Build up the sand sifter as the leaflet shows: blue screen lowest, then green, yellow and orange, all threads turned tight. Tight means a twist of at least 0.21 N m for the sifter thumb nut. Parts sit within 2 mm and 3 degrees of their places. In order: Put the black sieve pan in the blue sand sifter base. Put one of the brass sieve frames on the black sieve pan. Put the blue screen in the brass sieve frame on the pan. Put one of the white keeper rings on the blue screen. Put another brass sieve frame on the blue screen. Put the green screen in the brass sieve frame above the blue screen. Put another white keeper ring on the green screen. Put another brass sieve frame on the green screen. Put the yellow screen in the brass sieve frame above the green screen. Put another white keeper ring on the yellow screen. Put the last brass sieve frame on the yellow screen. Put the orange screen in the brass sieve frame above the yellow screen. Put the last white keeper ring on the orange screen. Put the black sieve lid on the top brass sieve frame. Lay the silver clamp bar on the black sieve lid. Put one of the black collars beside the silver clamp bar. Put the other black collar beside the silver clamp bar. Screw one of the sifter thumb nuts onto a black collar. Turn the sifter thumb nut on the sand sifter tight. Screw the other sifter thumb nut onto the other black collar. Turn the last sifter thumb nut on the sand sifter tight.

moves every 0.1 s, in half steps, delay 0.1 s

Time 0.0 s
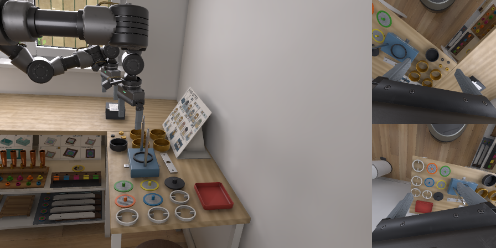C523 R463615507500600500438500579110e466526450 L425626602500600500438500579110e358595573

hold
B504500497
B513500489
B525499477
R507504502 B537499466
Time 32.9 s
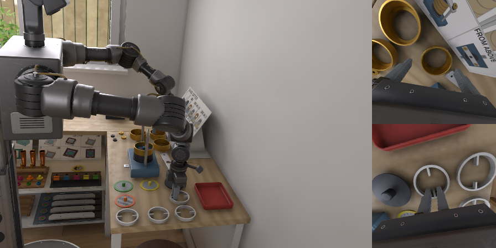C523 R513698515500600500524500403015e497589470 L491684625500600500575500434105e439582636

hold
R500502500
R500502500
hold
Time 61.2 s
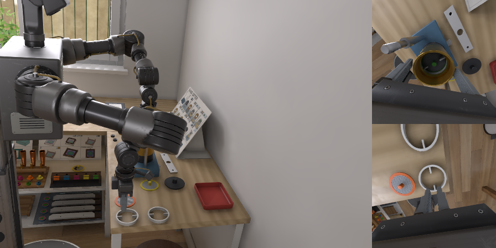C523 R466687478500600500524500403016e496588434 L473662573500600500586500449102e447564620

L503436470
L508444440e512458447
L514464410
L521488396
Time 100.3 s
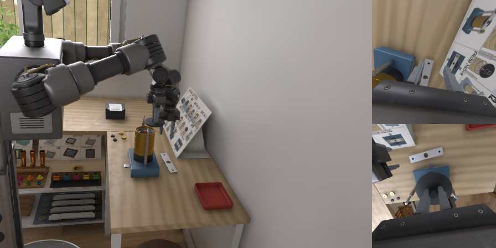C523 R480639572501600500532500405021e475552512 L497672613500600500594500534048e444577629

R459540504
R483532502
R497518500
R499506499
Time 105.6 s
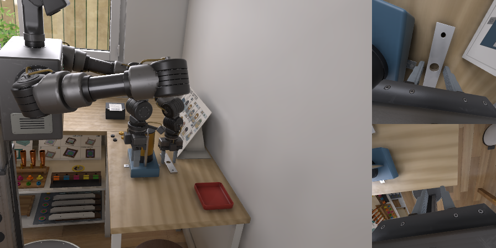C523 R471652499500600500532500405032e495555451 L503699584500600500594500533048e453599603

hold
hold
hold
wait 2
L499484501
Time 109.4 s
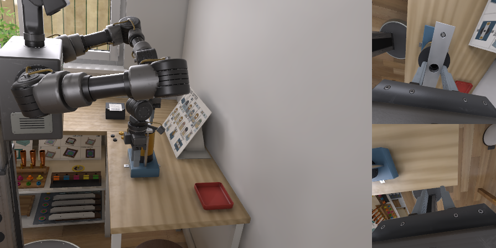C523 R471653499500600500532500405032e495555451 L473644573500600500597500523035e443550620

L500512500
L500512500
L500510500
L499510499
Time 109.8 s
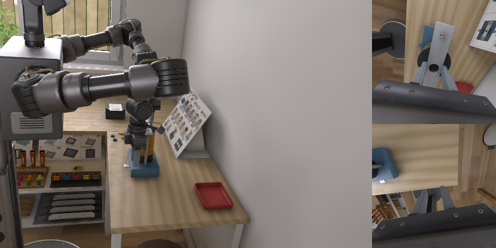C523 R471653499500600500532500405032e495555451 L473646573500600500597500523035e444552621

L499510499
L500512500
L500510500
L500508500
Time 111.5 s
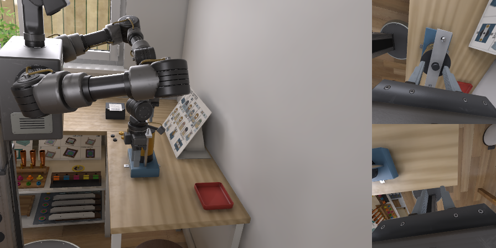C523 R471653499500600500532500405032e495555451 L470641576500600500597500523045e441549623

L423478579500494500500e432484584
L421500586500490500500e431502588
L422518587499486501500e430516583
L427532586500482503500e431526579
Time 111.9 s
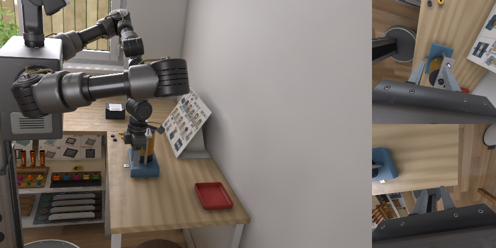C523 R471652499500600500532500405032e495555451 L455637591501600500596499528045e428544638

L432544584501482501500e434536574
L438556581501480501500e438548568
L443564577500482500489e435554565
L449570575500484500500
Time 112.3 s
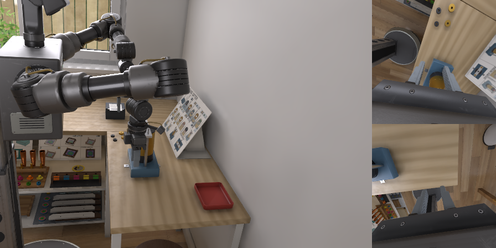C523 R471652499500600500532500405032e495555451 L441646607500600500592500540045e415551654

L453576574500486500500
L457584570501490501500
L463588564
L469594559500498500500
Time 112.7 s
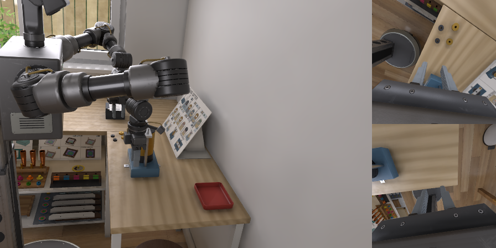C523 R471652499500600500532500405032e495555451 L432662622500600500588500548034e402564665

L477594550
L485590534e475568514
L492576518501500499500
L497554505
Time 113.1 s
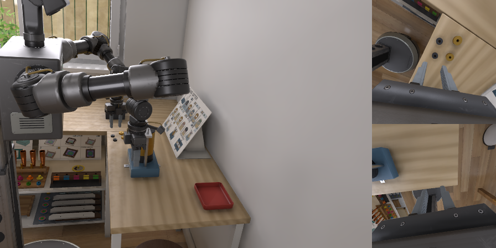C523 R471652499500600500532500405032e495555451 L428681631499600499588501548034e394578669

L500530500
L501512499
L501502499
hold
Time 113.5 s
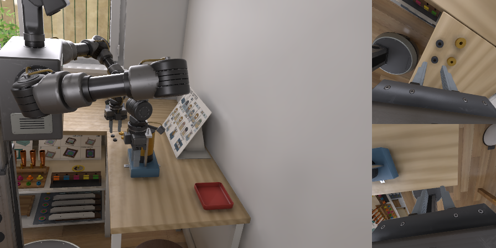C523 R471652499500600500532500405032e495555451 L428687631500600500588500548034e394584669

hold
L500520500
L501538501
L500552503
L501552501
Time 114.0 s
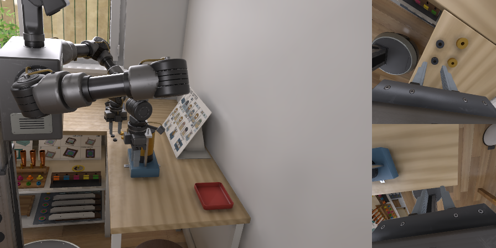C523 R471653499500600500532500405032e495555451 L428690631500600500588500548034e395586669

L499540501
L500526500500498500476
L500512500
L500506500
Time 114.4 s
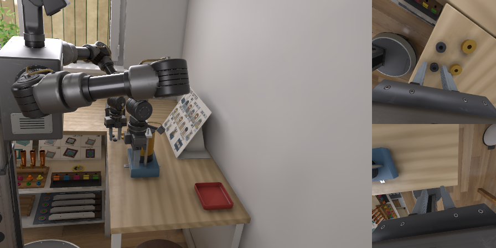C523 R471652499500600500532500405032e495555451 L428699631500600500588500548034e396591668

hold
hold
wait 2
L500484497
L502464493
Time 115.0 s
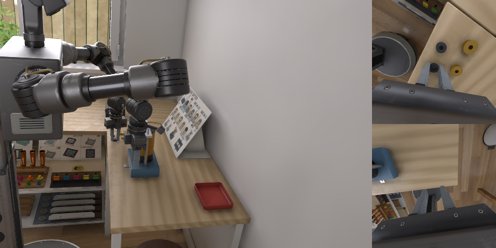C523 R471653499500600500532500405032e495555451 L428699631500600500587500549021e396592668

L511438479e513460499
L518418463500502500500e529446493
L526408448
L531408438501502501500
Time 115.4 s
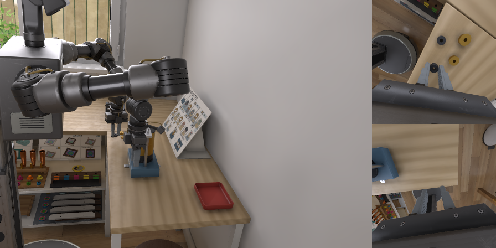C523 R471652499500600500532500405032e495555451 L429691629500600500587500549021e398585667

L532412434501504501500
L535414431
L538418429499504501500
L541422426
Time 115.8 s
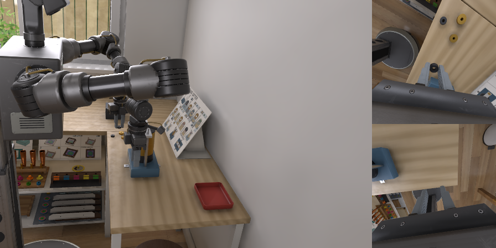C523 R471653499500600500532500405032e495555451 L436670615500600500588499547021e410574662

L544426423500504500500e567434440
L546428422500504500500
L549432419500504500500
L550438418499504501500e556438424
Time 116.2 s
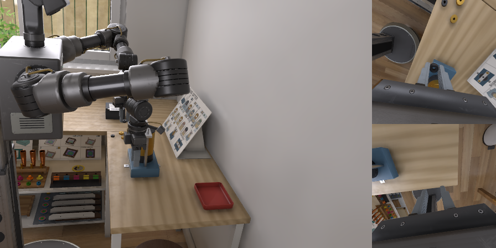C523 R471653499500600500532500405032e495555451 L444657602500600500589500545021e423561650

L553444415500504500500e553432415
L558448414500504500500e549440414
L561454412e547460414
L561462412499502499500e542472418
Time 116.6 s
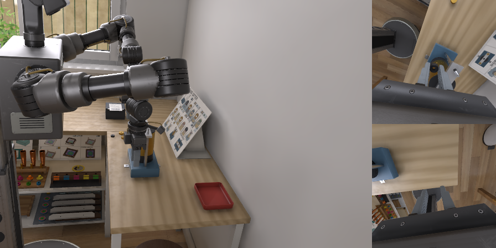C523 R471652499500600500532500405032e495555451 L456643583500600501591500542021e434549634

L564470409499502499500
L565478411
L562492419500502500500
L554504431
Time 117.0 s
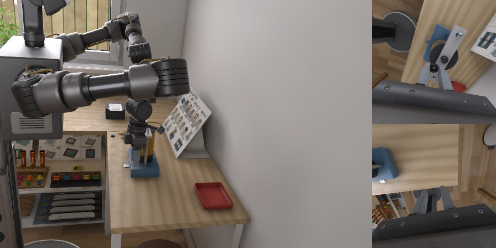C523 R471652499500600500532500405032e495555451 L469637565500600500591500541021e443545616

L535514455
L517518480
L504514496
hold
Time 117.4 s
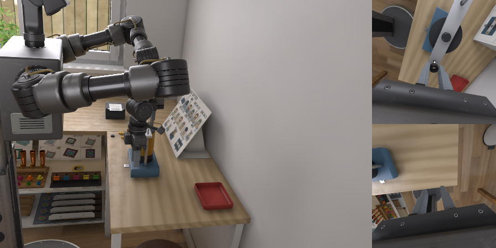C523 R471653499500600500532500405032e495555451 L476638555499600501591500540021e448547605

hold
hold
hold
L500500500
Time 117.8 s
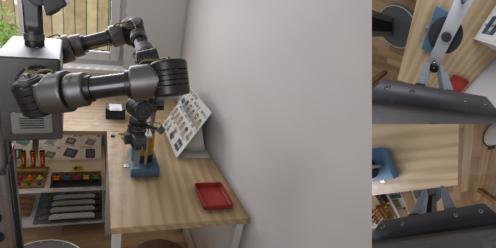C523 R471652499500600500532500405032e495555451 L477640555500600500591500541021e449548605

L501502501
L501504501
L500508500
L500512500
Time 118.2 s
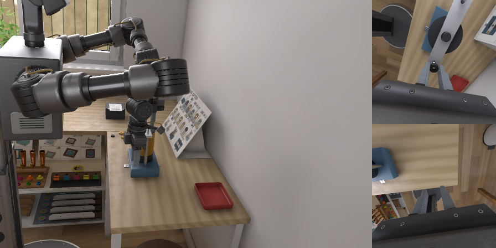C523 R471652499500600500532500405032e495555451 L477640555500600500591500541021e449548605

L500512500
L500512500
L499512499
L499512499
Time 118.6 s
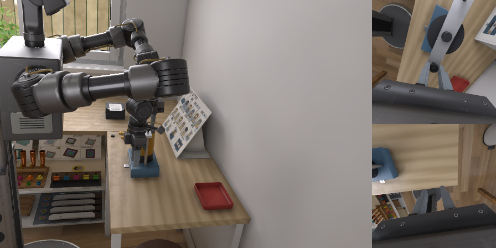C523 R471653499500600500532500405032e495555451 L477643555500600500591500541021e449550605

L500512500
L500512500
L500512500
L500512500e501502499
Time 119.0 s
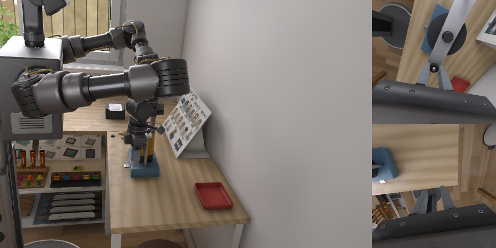C523 R471653499500600500532500405032e495555451 L477645555500600500591500541021e450552605

L499512501
L499508501
L499506499
hold
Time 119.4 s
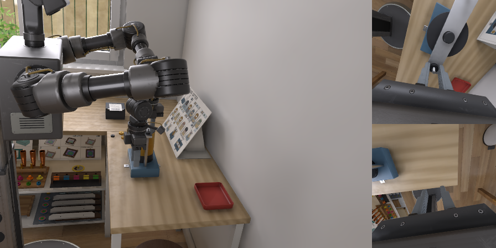C523 R471653499500600500532500405032e495555451 L477647555500600500591500541021e450553604

hold
hold
L500500500500500500510
hold
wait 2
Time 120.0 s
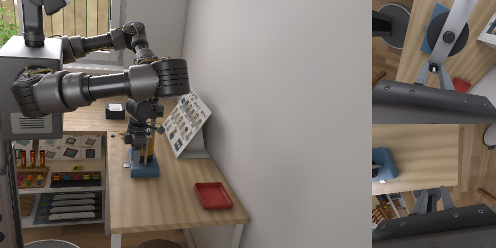C523 R471653499500600500532500405032e495555451 L477647555500600500591500541031e450553604

hold
L500486500
L499468501
L492446509
L483438520
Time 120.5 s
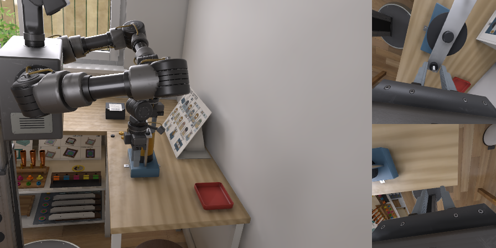C523 R471653499500600500532500405032e495555451 L477646555500600500591500541031e450551605

L464450547
L446474572e458474577
L435502589500498500500e455490591
L436518594
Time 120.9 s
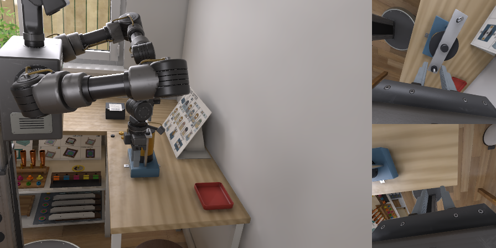C523 R471653499500600500532500405032e495555451 L470635563500600500591500541031e444544614

L436528594499496501500
L438534590
L439542588501496501500
L441546590501496501500e447532579
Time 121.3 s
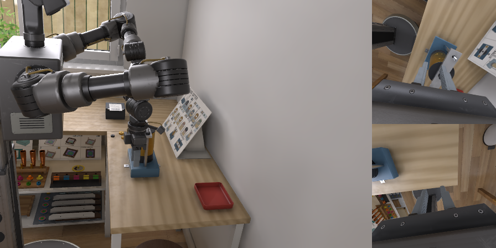C523 R471652499500600500532500405032e495555451 L458640582500600499590500543031e434547633

L445550589e443534574
L446552587500496500504
L447556585
L450558582500496500500
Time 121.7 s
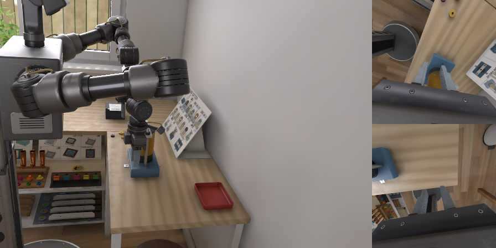C523 R471653499500600500532500405032e495555451 L446650600500600500589500545031e422555649

L451562583
L451564583501496501500
L454566581e426550546
L455568579501496499500e422548542
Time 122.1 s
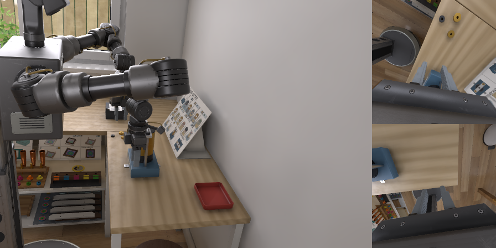C523 R471652499500600500532500405032e495555451 L436662616500600499588501547035e407566662

L457570578e415556540
L458570577e416562534
L462568571
L469560562
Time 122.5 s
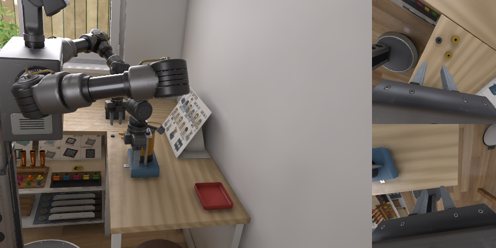C523 R471653499500600500532500405032e495555451 L427677632500600500588500548035e391577670

L477546544
L487528528
L495512512
hold
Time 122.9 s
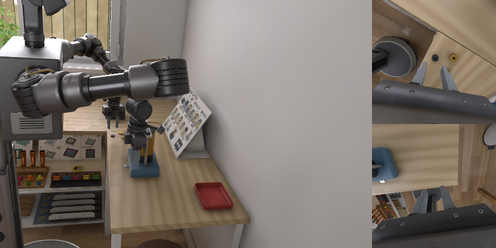C523 R471652499500600500532500405032e495555451 L422686642500600500588500548035e382583672

hold
L500520500
L500538503
L500552503
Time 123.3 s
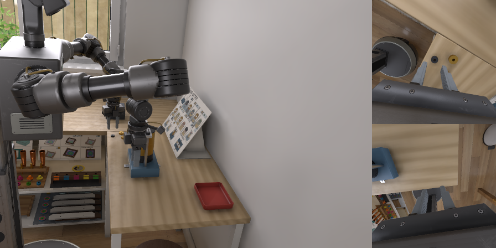C523 R471652499500600500532500405032e495555451 L422688642500600500588500548035e382584672

L503552503e509536495
L500542500e506532495
L500526500500498500476e504520496
L500512500e501508499
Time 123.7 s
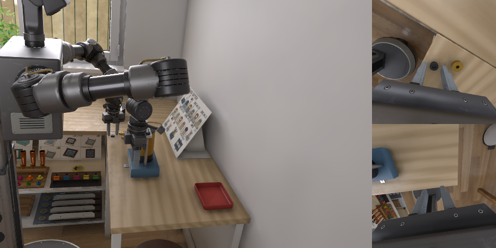C523 R471652499500600500532500405032e495555451 L422698643500600500588500548035e384590671

L501504499
hold
hold
hold
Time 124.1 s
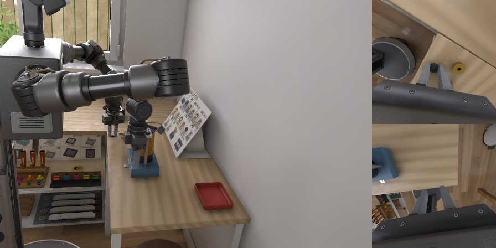C523 R471653499500600500532500405032e495555451 L422700643500600500587500549020e384591671

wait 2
L500484500
L503464497
L511436488
L518414478
L526400469
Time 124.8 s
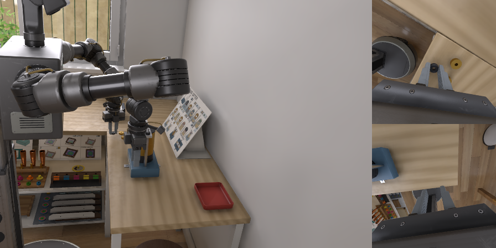C523 R471653499500600500532500405032e495555451 L423695642500600500587500549020e383588672

L532398464
Re499500501 L535400458e542444490
L538402456e548442485
L544404450e557428479
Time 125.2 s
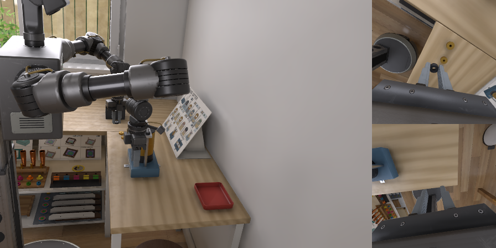C523 R471653499500600500532500405032e495555451 L428676636501600500587499549020e388579671

L544408448e561422470
L549414444e565412462
L551418439e564414454
L554422437e563424450
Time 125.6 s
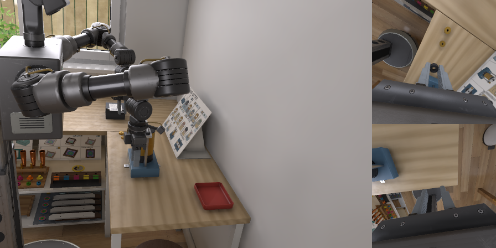C523 R471653499500600500532500405032e495555451 L438655625500600500587500549020e399563665

L558428433500502500500e563438447
L563440429e564450443
L567450425e567448433
L569464421e569450424
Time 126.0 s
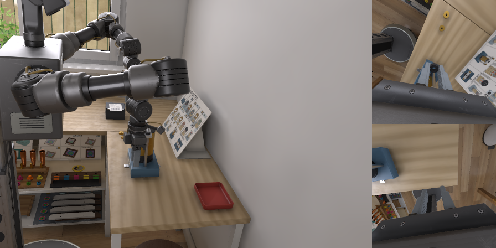C523 R471653499500600500532500405032e495555451 L450640612500600501588500548020e412550655

L570478419e572464421
L564498425e567490430
L556514437e559508443
L535524461
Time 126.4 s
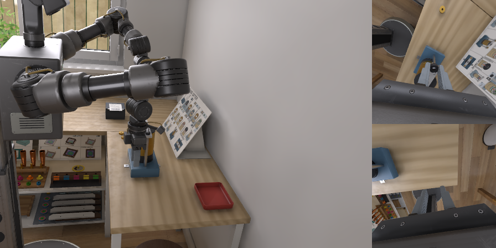C523 R471652499500600500532500405032e495555451 L462635598500600501588500548020e427543639

L517522483
L503516495
L500506500
hold
